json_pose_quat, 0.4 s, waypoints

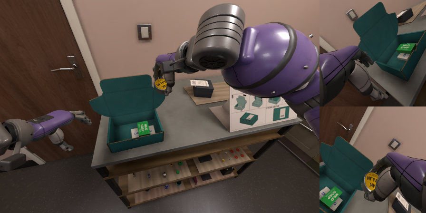R 503 -114 1116, 29 6 -96, 94 18 29, 48, tips 14 15 124, 21 78 125, 4 78 125, -13 72 122. L 478 183 984, 23 -13 -97, -83 49 -26, 79, tips 15 0 124, 21 -94 125, 4 -94 125, -12 -95 122. Base. Head -14 40. Camera 172 -21 1312, 74 -19 -64, -25 -97 0
{"right": {"position": [0.503, -0.114, 1.116], "rotation": [0.091, 0.630, 0.763, 0.116], "gripper": 0.048, "thumb": [0.014, 0.015, 0.124], "index": [0.021, 0.078, 0.125], "middle": [0.004, 0.078, 0.125], "ring": [-0.013, 0.072, 0.122]}, "left": {"position": [0.478, 0.183, 0.984], "rotation": [0.066, -0.492, 0.861, -0.114], "gripper": 0.079, "thumb": [0.015, 0.000, 0.124], "index": [0.021, -0.094, 0.125], "middle": [0.004, -0.094, 0.125], "ring": [-0.012, -0.095, 0.122]}, "base": [0.000, 0.000, 0.000], "head": [-0.250, 0.698]}

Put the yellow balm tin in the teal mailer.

{"right": {"position": [0.468, -0.045, 1.053], "rotation": [0.057, 0.662, 0.744, 0.068], "gripper": 0.033, "thumb": [0.015, 0.032, 0.121], "index": [0.020, 0.067, 0.123], "middle": [0.004, 0.072, 0.124]}, "left": {"index": [0.021, -0.093, 0.125]}}
